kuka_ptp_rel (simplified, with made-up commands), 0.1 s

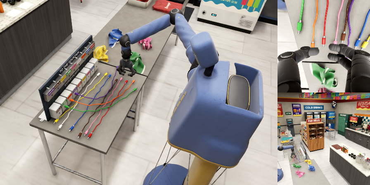R joints 100 63 -117 111 -77 -7 141, 648 -493 101, -1 -12 -99, 100 -7 0, 25, tips 0 -24 159, 15 23 160, -15 23 160. Torso joints 761. Base. Camera 150 1082 1547, 16 -69 -71, -95 -30 8

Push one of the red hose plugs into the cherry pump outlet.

PTP_REL {A1 -0.84, A2 0.13, A3 0.04, A4 -0.36, A5 1.06, A6 -0.33, A7 -0.49}
GRIP(24.8)
